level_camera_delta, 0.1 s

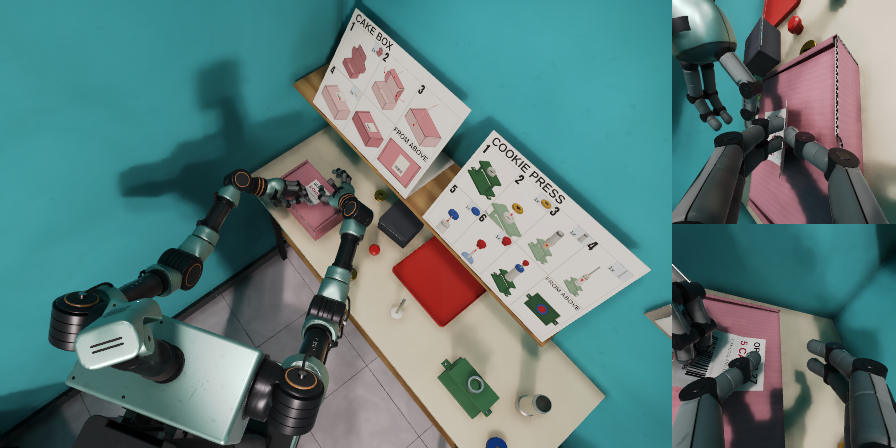R 2 1289 754, -36 53 77, 74 -35 58, 50, tips 0 -34 146, 12 33 147, -12 33 147. L -84 1311 705, 83 56 8, -48 76 -43, 0, tips 0 7 144, 12 -6 146, -12 -6 146. Base. Camera 2238, 2 91 42, 100 -2 0

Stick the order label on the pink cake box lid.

R499517504500500499499t500500500i500500500m500500500 L500500500t500494497i500505498m500506497 B500500500
